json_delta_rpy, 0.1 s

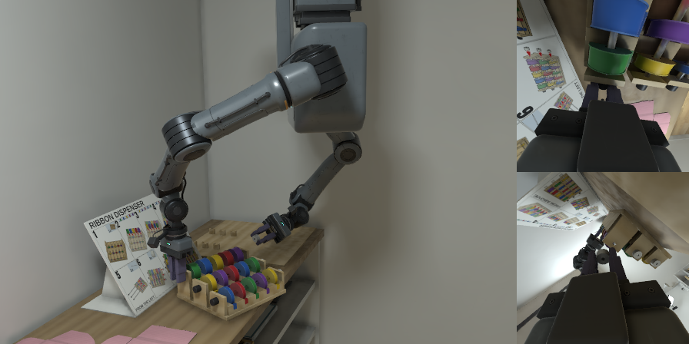R 187 -269 101, 73 67 -13, -52 42 -74, 24. L 426 13 85, 0 0 -100, -69 72 0, 19. Base. Camera 205 1434 677, -2 -98 -20, -100 2 -3

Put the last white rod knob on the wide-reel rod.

{"right": {"position": {"x": -2.2, "y": 15.7, "z": -3.2}, "rotation": {"roll": 1.5, "pitch": -2.0, "yaw": 0.1}, "grip": 0.00}, "left": {"grip": 0.00}}
